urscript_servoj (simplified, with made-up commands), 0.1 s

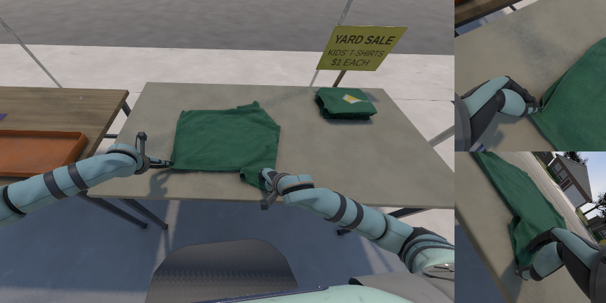R joints 15 46 -42 135 39 -98 85, 354 -168 25, 0 0 -100, 99 13 0, 37, tips 13 14 104, 18 64 105, 3 64 105. L joints 42 61 -58 114 65 -72 172, 471 183 33, 28 -72 -64, -30 -69 65, 0, tips 11 -36 104, 18 -39 104, 3 -42 107. Torso joints 260. Base. Head -6 49. Camera 124 -7 577, 57 -6 -82, -10 -100 1
right: servoj([0.2596, 0.8071, -0.7333, 2.3622, 0.6828, -1.7055, 1.4767])
right: rq_move(138)
right: set_thumb([0.013, 0.014, 0.104])
right: set_index([0.018, 0.064, 0.105])
right: set_middle([0.003, 0.064, 0.105])
left: servoj([0.7364, 1.0650, -1.0036, 1.9926, 1.1285, -1.2588, 3.0075])
left: rq_move(255)
left: set_thumb([0.011, -0.036, 0.104])
left: set_index([0.018, -0.039, 0.104])
left: set_middle([0.003, -0.042, 0.107])
set_torso([0.260])
set_base([0.000, 0.000, 0.0000])
set_head([-0.0979, 0.8487])

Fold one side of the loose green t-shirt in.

right: servoj([0.2571, 0.8060, -0.7371, 2.3565, 0.6738, -1.6963, 1.4736])
right: rq_move(137)
left: set_thumb([0.018, -0.072, 0.081])
left: set_index([0.014, -0.016, 0.089])
left: set_middle([0.005, -0.026, 0.096])
set_base([0.000, 0.000, -0.0005])
set_head([-0.1000, 0.8484])
